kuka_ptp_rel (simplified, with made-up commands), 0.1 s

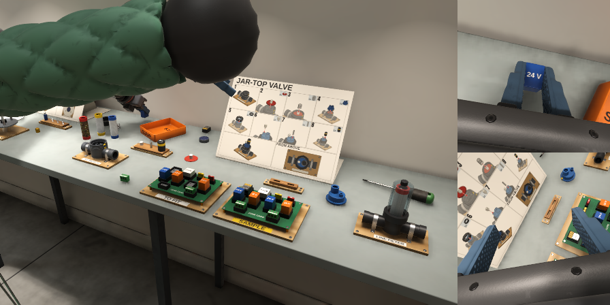R joints 111 52 -109 121 -129 93 104, 784 -301 317, 63 -44 -64, -57 -82 0, 90. L joints 86 52 -106 105 32 -65 -87, 884 335 55, 68 23 -70, 33 -95 0, 21. Torso joints 705. Base. Camera 137 -977 577, 62 64 -44, 72 -69 1

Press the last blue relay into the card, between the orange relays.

L: PTP_REL {A1 0.76, A2 -0.73, A3 0.33, A4 1.43, A5 0.69, A6 -2.05, A7 0.59}
L: GRIP(0.0)
